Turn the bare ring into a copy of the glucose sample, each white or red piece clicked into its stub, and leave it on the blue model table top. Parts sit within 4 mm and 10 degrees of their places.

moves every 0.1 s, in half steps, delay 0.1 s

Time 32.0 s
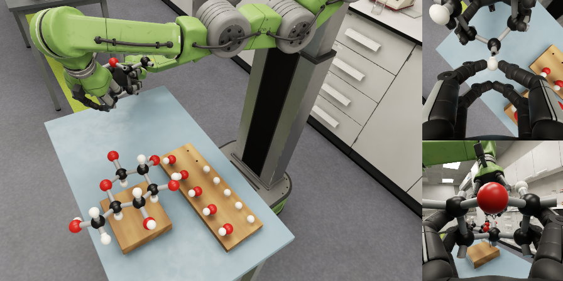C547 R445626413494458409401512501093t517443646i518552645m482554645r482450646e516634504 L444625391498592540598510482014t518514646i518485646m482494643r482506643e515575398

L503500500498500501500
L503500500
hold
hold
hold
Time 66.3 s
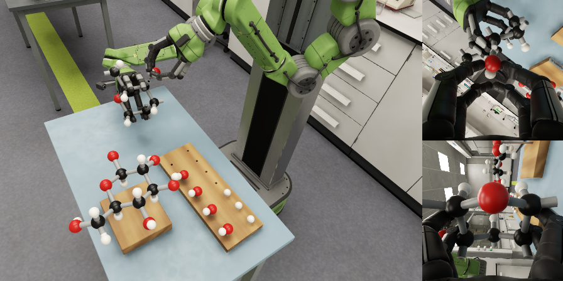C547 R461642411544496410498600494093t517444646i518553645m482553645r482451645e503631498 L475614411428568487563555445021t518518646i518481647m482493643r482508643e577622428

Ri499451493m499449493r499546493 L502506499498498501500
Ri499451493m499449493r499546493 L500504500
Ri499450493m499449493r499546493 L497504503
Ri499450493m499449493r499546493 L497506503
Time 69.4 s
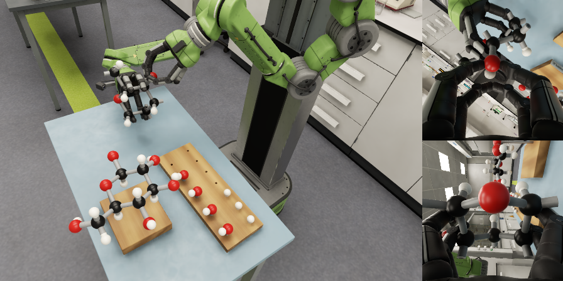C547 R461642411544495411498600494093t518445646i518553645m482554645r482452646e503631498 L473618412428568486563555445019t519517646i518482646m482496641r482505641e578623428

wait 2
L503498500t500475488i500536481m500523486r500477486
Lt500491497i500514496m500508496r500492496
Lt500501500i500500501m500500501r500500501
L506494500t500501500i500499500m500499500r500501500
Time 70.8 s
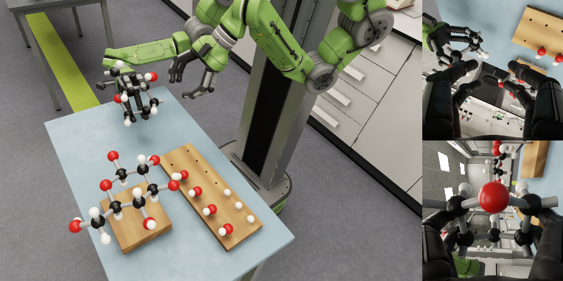C547 R462642411544496410498600494093t517445646i518553645m482554645r482452646e503631498 L498626403448583482566526429045t519531646i518469646m482471646r482528646e591618431

L533592431482512470500m500498500r500503500e506502510
L512588420483510475500e484508503
L493582413489506481500
L480574411491504487500
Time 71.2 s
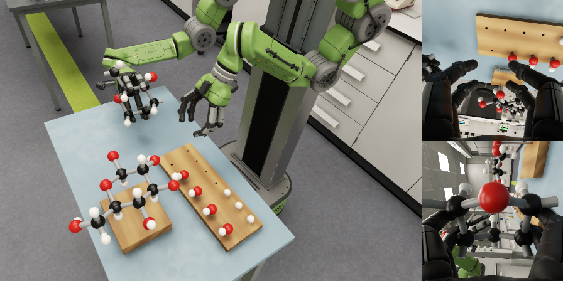C547 R461642411544496410498600494093t517445646i518553645m482554645r482452646e503631498 L502643389462589477563507423046t519531647i518469646m482470646r482531646e591619433

L473562417493504492500
L471548430496502495500
L475536447
L482526468497500500500
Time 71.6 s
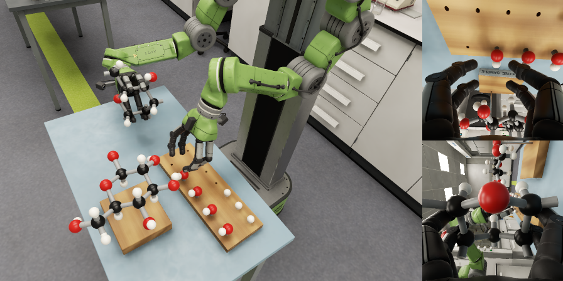C547 R461642411544496410498600494093t517445646i518553645m482554645r482452646e503631498 L497656371467591475561501421046t519531647i518469646m482470646r482531646e580622428

L492514485
L499502496
hold
hold
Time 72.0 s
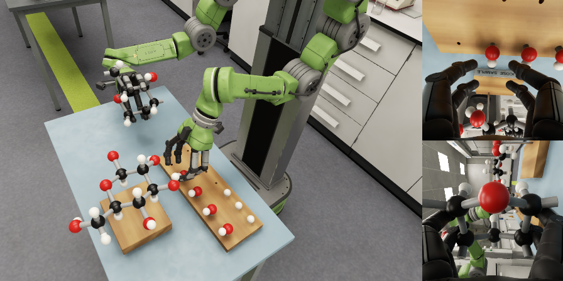C547 R461642411544496410498600494093t517445646i518553645m482554645r482452646e503631498 L495659368467591474561500421046t519531647i518469646m482470646r482531646e577623426

hold
hold
L500524503t500495500i500505500m500505500r500495500
L500544503t500489500i500511500m500511500r500490500
L500534503t500488500i500512500m500511500r500489500
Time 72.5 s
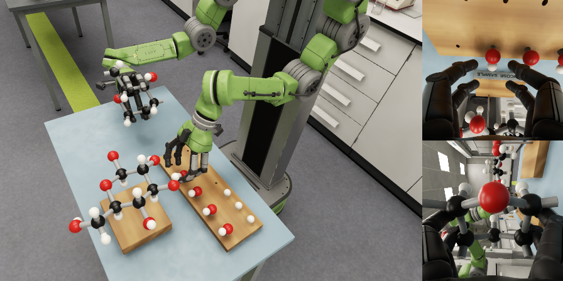C547 R461642411544496410498600494093t517445646i518553645m482554645r482452646e503631498 L495663368467591474561500421041t519528647i518471646m482472646r482529646e578623426

L501512502t500488500i500512500m500512500r500489500
Lt500495500i500505500m500505500r500490500
Lt500501500i500499500m500505500r500496500
Li500500499m500503500r500496500
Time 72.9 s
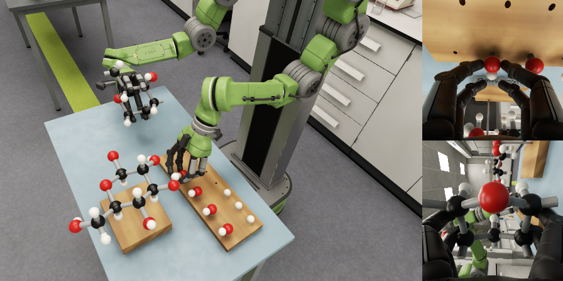C547 R461642411544496410498600494093t517445646i518553645m482554645r482452646e503631498 L495666368467591474561500421024t519519647i518479647m482483646r482516646e579624426

Lt500494498i500508498m500504499r500497499
Lt500489497i500513496m500508497r500492497
Lt500487496i500516495m500511495r500490495
L501498502t500489496
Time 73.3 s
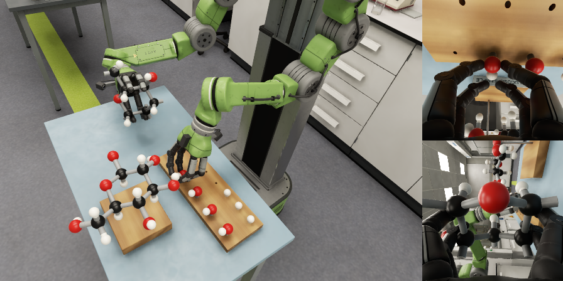C547 R461642411544496410498600494093t517445646i518553645m482554645r482452646e503631498 L495666368467591474561500421022t519518647i518480647m482489645r482511645e579624426

Li500516494r500496498
L500498503
hold
hold
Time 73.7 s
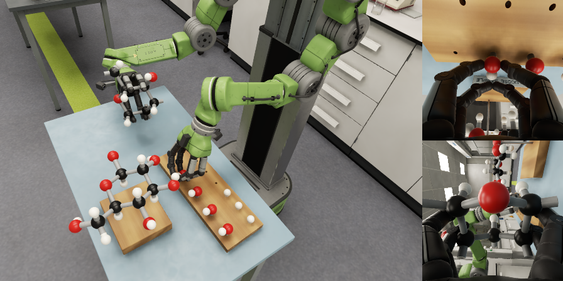C547 R461642411544496410498600494093t517445646i518553645m482554645r482452646e503631498 L495666368467591474561500421022t519518647i518481647m482494643r482507643e578624426

R499498496495500512500 L501494502
R495500491488500529500 L500488503
R490502485483502544500 L500478503
R487502482479502555500 L501468504
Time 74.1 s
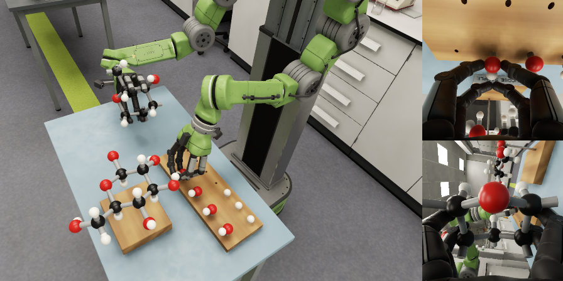C547 R460642409545496411483598488093t517445646i518553645m482554645r482452646e502631497 L494664369467591474561500421022t519518647i518481647m482494643r482507643e578624426

R483500478474502568500 L505456514500500503500
R482500473471500576500 L505444530
R483502472469500580500 L506438556498500504500
R483500472468500581500 L505436575498500510500
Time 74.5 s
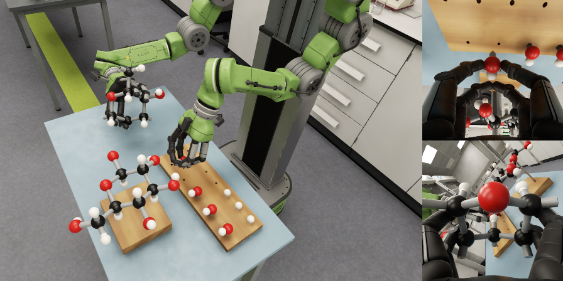C547 R456643404545501411437571469093t517445646i518553645m482554645r482452646e497630494 L495654373465590473561501421022t519518647i518481647m482494643r482507643e579623427

R483500472469498583500 L500436588498500515500
R485498471469496583500 L491436593496500520500
R485498471469496580500 L484436591494500527500
R485498471471496579500 L476434588494502532500
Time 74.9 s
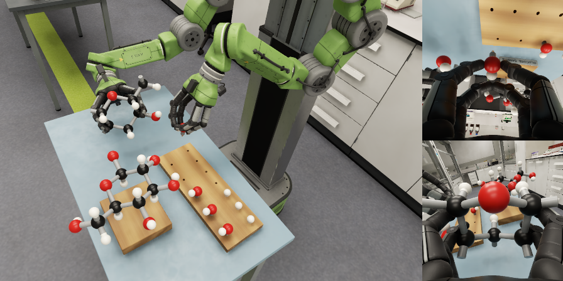C547 R453644397545505411411512456093t517445646i518553645m482554645r482451646e492627490 L493639392454584470561505421022t519518647i518481647m482494643r482507643e587621430

R488498474473496572500 L466432580492502536500
R489496478477494562500 L458434571492502536500
R491498484484496549500 L451450556494502532500
R495498488488498535500 L445470540494502527500
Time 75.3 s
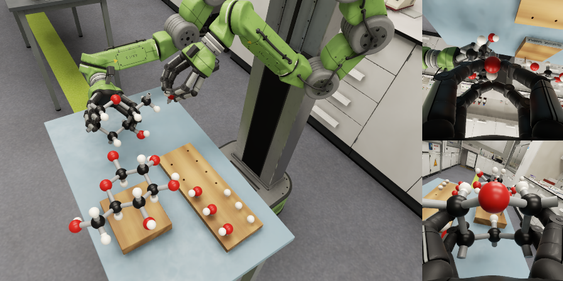C547 R450644391544510411421459456093t517445646i518553645m482554645r482451646e488625486 L484625409434567465558515420022t519518647i518481647m482494643r482507643e591623429

R499498496492498518500 L455498521497502518500
L473518505
L489516499500500503500
L500504500500500503500
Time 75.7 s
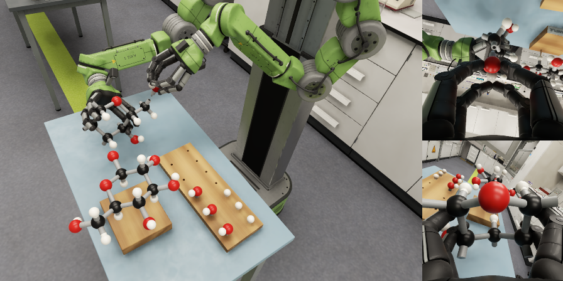C547 R449644390544510411426447457093t517445646i518553645m482554645r482451646e487624485 L474625412428559464556519419022t519518647i518481647m482494643r482507643e588625428

R503498500 L503500500
hold
L503500500498500501500
L504502499494498505500
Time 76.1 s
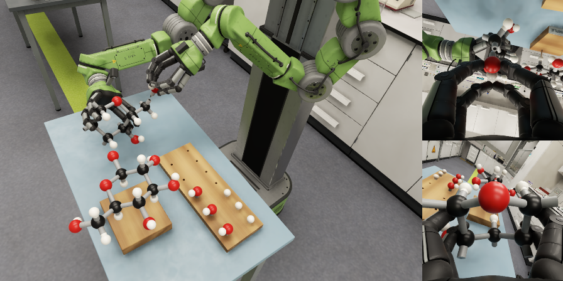C547 R449644390544511411426448457093t517445646i518553645m482554645r482451646e487624485 L474625412427558464555520419022t519518647i518481647m482494643r482507643e588625428

L503504497491496508500
L502506499494498505500
L500506500
L498506501
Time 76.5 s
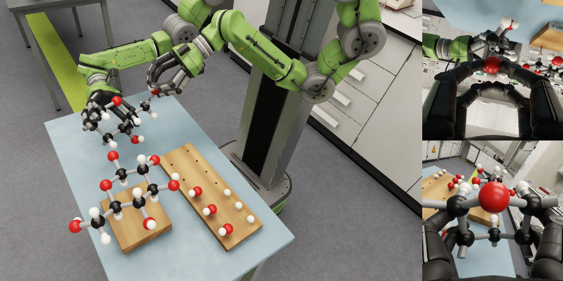C547 R449644390544511411426448457093t517445646i518553645m482554645r482451646e487624485 L474626411425553460556518419022t519518647i518481647m482494643r482507643e590626428

L497506500
L497506500
L497506500
L499506498
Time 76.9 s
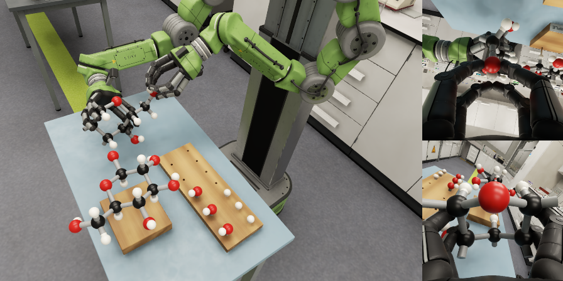C547 R449644390544511411426448457093t517445646i518553645m482554645r482451646e487624485 L473628411425554461556518419021t519518647i518481647m482494643r482507643e590626428

L500504500
L501502502
hold
hold
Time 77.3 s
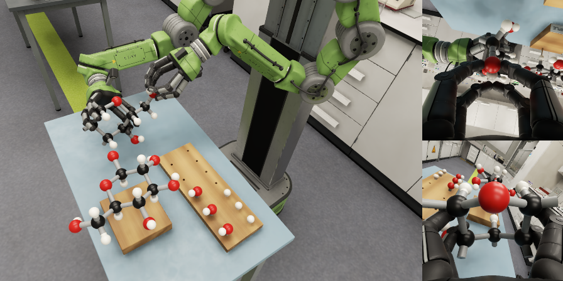C547 R449644390544510411426448457093t517445646i518553645m482554645r482451646e487624485 L473629411425554461556518419021t519518647i518481646m482494643r482507643e590626428

hold
hold
L502500499
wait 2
L498504501t500486495i500520493m500507497r500493497
L496508501t500476489i500533483m500520489r500480489
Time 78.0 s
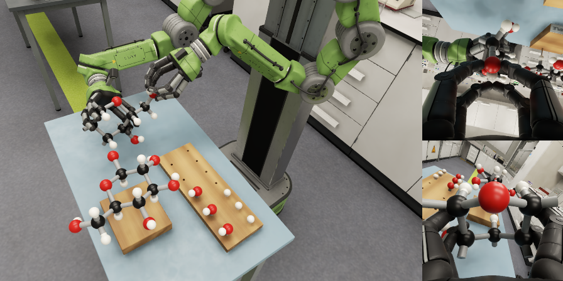C547 R449644390544510411426447457093t517445646i518553645m482554645r482452646e487624485 L473629411425554461556519419021t519518647i518481646m482494643r482507643e590626428

L494510500t500467481i500545471m500531478r500469478
L492514497t500467481
L489518496i500546471m500531478r500469478
Ri499449493m499449493r499545493 L489520496i500546472m500530478r500470479
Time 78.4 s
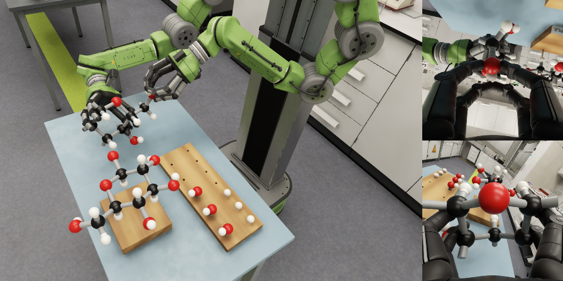C547 R449644390545510411427446457093t517445646i518553645m482554645r482452646e486624485 L472631411425554461556519419020t519516646i518481646m482496642r482505642e589627428

L489520496t500468482
L488522495
hold
R507492502508504493500
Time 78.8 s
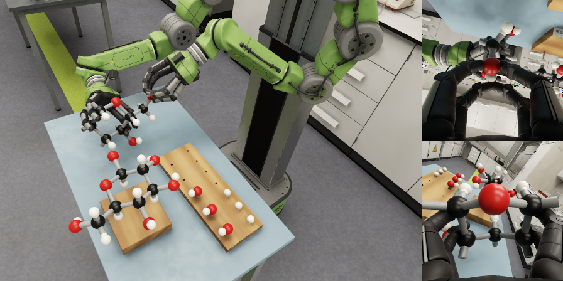C547 R448645390546509411429444458093t516445646i518554645m482555645r482453646e485623484 L471632411425554461556519419019t519516645i518480646m482496642r482505642e589627428

hold
R510492502
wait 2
L496506493
L500498494
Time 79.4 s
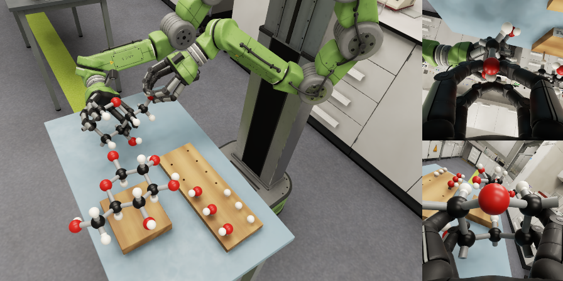C547 R448644390546509412429444458093t516445646i518554645m482555645r482453646e485623484 L471632411425554462556519419020t519516645i518480646m482496642r482505642e589627428

L503492497
L507488499
L506488500
L506490500
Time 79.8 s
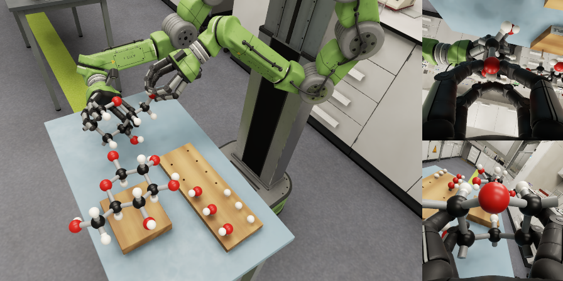C547 R449644390545510411427446457093t517445646i518553645m482554645r482452646e486624485 L473630411425554461556519419020t519516646i518481646m482496642r482505642e590627428

L504492502
hold
hold
hold
L503498500t500482493i500526489m500517491r500483491
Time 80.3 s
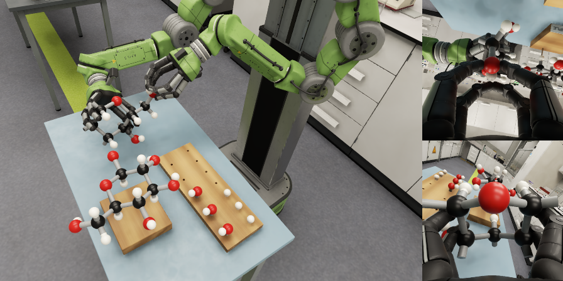C547 R449644390544511411426448457093t517445646i518553645m482554645r482452646e487624485 L473629411425553461556519419020t519517646i518481646m482496642r482505642e590627428

L501500502t499500500i500501500m500501500r500499500
Lt500501500i500499500m500499500r500501500
L504496502t500501499i500499500m500499499
L514480501t500501499i500498500m500499499r500501499
Re500502500 L528464499502498499500t500501500i500498500m500498500r500502500e510486499
L553468488502498493500t500508500i500492500m500486502r500514502
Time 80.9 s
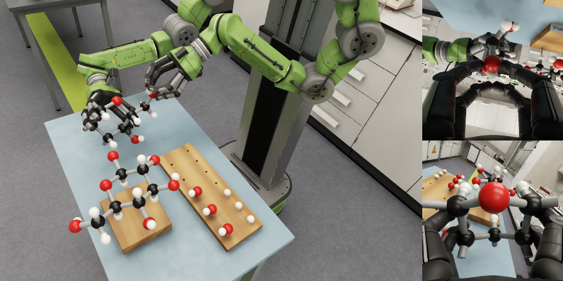C547 R449644390544511411426448457093t517445646i518553645m482554645r482452646e487624485 L475626411425554461556519419025t519519646i518478646m482493642r482508642e591625428

L577482470505496488500t500511500i500489500m500480503r500520503
L589504446508494482500t500509500i500492500m500481503r500518503
L590526427509492476500i500497500m500488502r500512502
Rt501533498i501449492r501546492 L578542413510490472500m500493501
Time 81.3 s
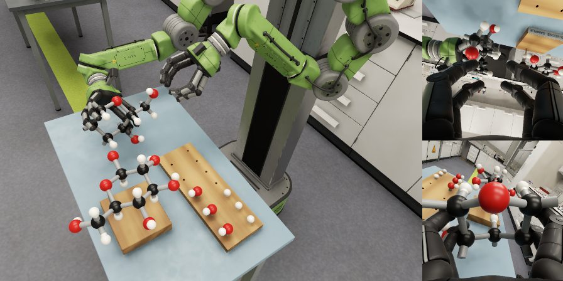C547 R449644390544511411426448457093t517445646i518553645m482554645r482452646e487625485 L489624405431561461559517421044t519529646i518469647m482476645r482524645e600622429

L562550403511490470500r500503501
L544556395511490470500r500502501
L529558390512488471500
L517562389510490472500
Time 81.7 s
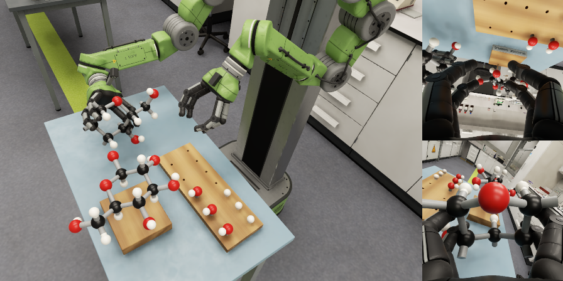C547 R449644390544511411426448457092t516445646i518553645m482554645r482452646e487625485 L503635384448577463567510427045t519530646i518469647m482470646r482530646e598621436

L507564393509492474500
L499564405507492478500
L495560425504492483500
L496554453504494489500
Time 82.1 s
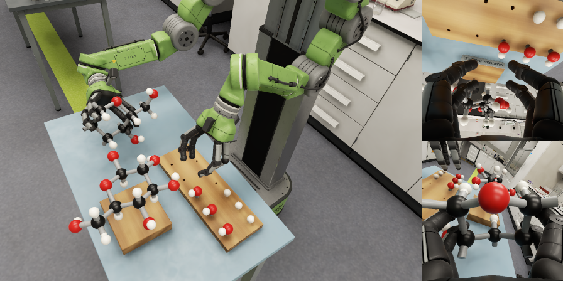C547 R449644390544511411426448457092t516445646i518553645m482554645r482452646e487625486 L506649362466588468573503431045t519530646i518469647m482469646r482531647e582622428

L499544477
L499524493499500498500
L500508500499500498500
hold
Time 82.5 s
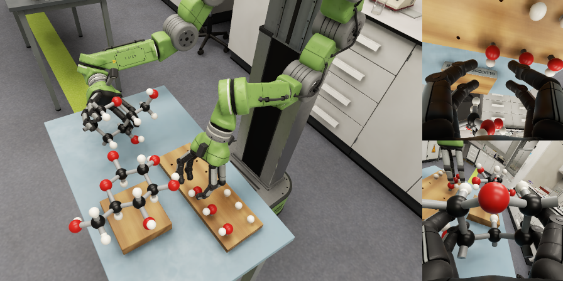C547 R449644390544511411426448457092t516445646i518553645m482554645r482452646e487625486 L505659355471591469574501433045t519530646i518469647m482469646r482531647e578623425

hold
L501524502t500498501i500503500m500502501r500497500
L501544502t500493501i500508500m500507501r500491500
L501534502t500489500i500512500m500511500r500488500
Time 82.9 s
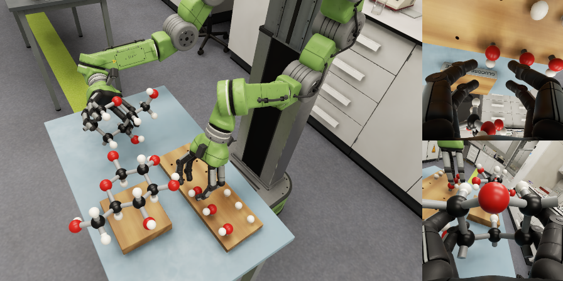C547 R449644390544511411426448457092t516445646i518553645m482554645r482452646e487625486 L505661355472591469574500433044t519530646i518470647m482470646r482530647e578624425

L501512502t500487500i500512500m500512500r500488500
Lt500494500i500505500m500506500r500495500
Lt500496498i500505498m500506498r500494498
Lt500494496i500511495m500508496r500491496
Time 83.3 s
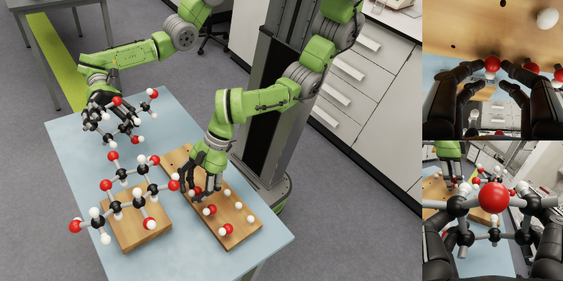C547 R449644390544511411426448457092t516445646i518553645m482554645r482452646e487625486 L505666355472591469574500433024t519519647i518479647m482481647r482518647e578625425

Lt500492496i500514494m500511495r500489495
Li500512496m500508497r500492497
Lt500490498i500512497m500505499
Lt500490497
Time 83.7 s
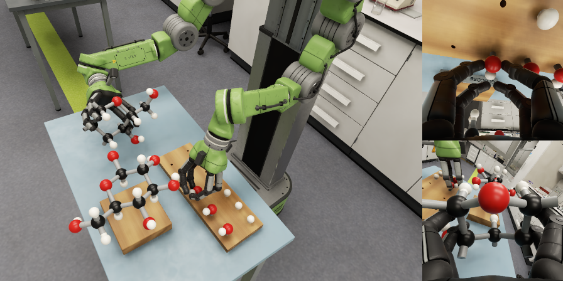C547 R449644390544511411426448457092t516445646i518553645m482554645r482452646e487625486 L505666355472591469574500433022t519519646i518481646m482491642r482508642e578625425

R505496503499496508500 L501494502t500491497i500512496
R510496505498494515500 L501490502
R511496506497490521500 L501478502
R514496507497486527500 L501464504
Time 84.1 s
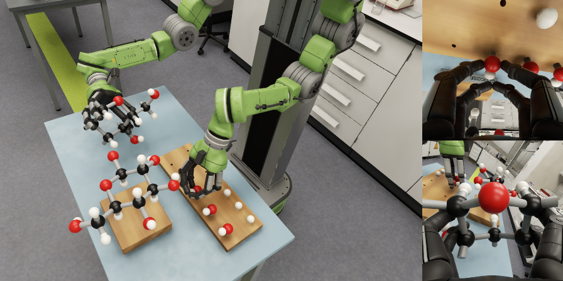C547 R450644390545513412430443456092t516445646i518553645m482554645r482452646e487625486 L505665355472591469574500433022t519518646i518480646m482492642r482507642e578625425

R515494508496484532500 L499450517
R517496514496480538500 L493438535
R517496517496476544500e495494497 L486428557498500501500e504478507
R517496517494474545500 L479426577498502504500
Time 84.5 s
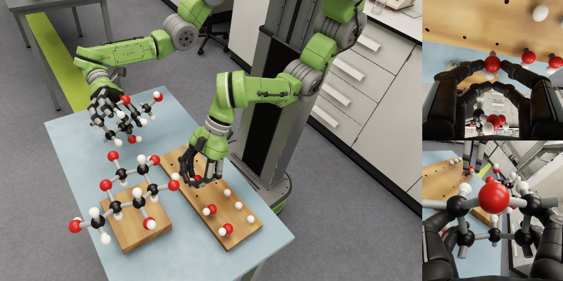C547 R454644393553524418457425450092t516445646i518553645m482554645r482452646e486624485 L503653360471590468574500433022t519518646i518480646m482492642r482507642e579621426

R514498519493474546500 L469426586498502504500
R511500522494472548500 L463424588497504505500
R508500522496472544500 L456424586497506508500
R506498519496476538500 L451426583495506510500
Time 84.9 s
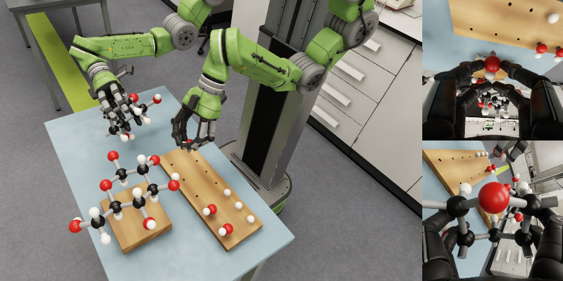C547 R456644397557537427492414450092t516445646i518553645m482554645r482452646e486623484 L497638376468589466573501432022t519518646i518480646m482492642r482507642e579618427

R505500517498478531500 L448424580494506511500
R502498514498482525500 L445424577495506512500
R502496511497486521500 L438426572493508514500
R502498511498488515500 L435428565493508514500
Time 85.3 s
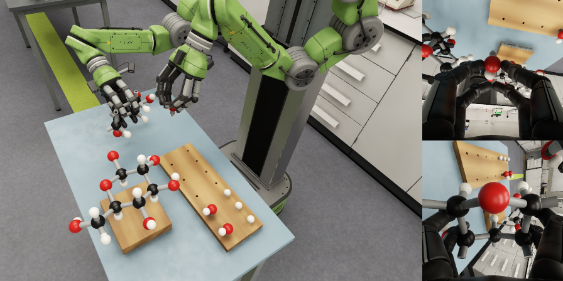C547 R457645401557549435521414454092t516445646i518553645m482554645r482452646e485623483 L485622393460584464570503429022t519518646i518480646m482492642r482507642e572614427

R501498507499492508500 L435440554495506512500
L439460540495506510500
L455492521498504507500
L474518507e491508502
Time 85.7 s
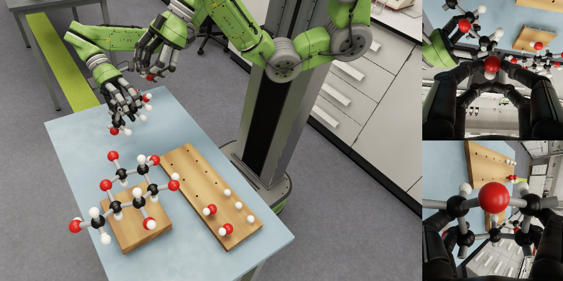C547 R457645402557553437531415456092t516445646i518553645m482554645r482452646e485622483 L469609405451578461566505425022t519518646i518480646m482492642r482507642e559610429

L492518499500502503500e503508500
R504498499 L502506499e504504499
hold
hold
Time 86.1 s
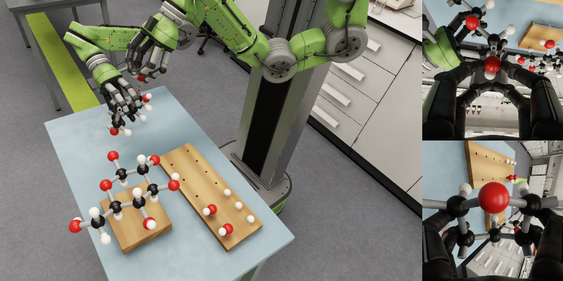C547 R457645402557553437530415456092t516445646i518553645m482554645r482452646e485622483 L466612405450577462565506425022t519518646i518480646m482492642r482507642e558611429

L503506497503502503500
L502510496505502506500
L502508496
L502508499
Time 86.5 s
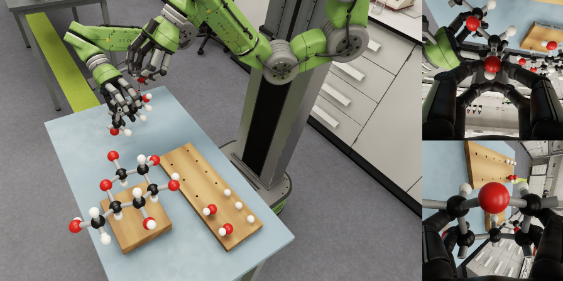C547 R457645402557553437530415456092t516445646i518553645m482554645r482452646e485622483 L465613405447577464565509424022t519518646i518480646m482492642r482507642e559612428

L502508499
L500508500
L500508500
L500506500
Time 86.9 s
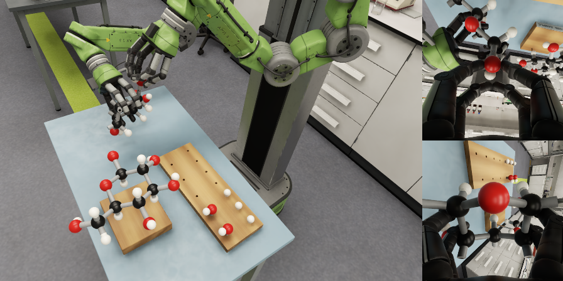C547 R457645402557553437530415456092t516445646i518553645m482554645r482452646e485622483 L465615404447577464565509424022t519518646i518481646m482492642r482507642e560613428

hold
hold
hold
L502504499t500484493i500525489m500511494r500488494
L500508500t500473487i500538479m500524485r500475485
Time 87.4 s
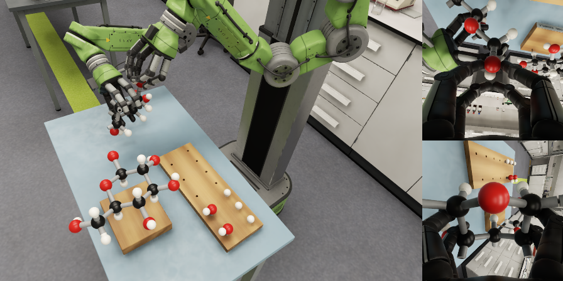C547 R457645402557553437530415456092t516445646i518553645m482554645r482452646e485622483 L465616404447577464565509424022t519518646i518480646m482492642r482507642e560614428

L499510498t500469483i500544472m500529480r500471480
L499512498t500468483i500545471m500529480r500471480
L499518498
L497522497
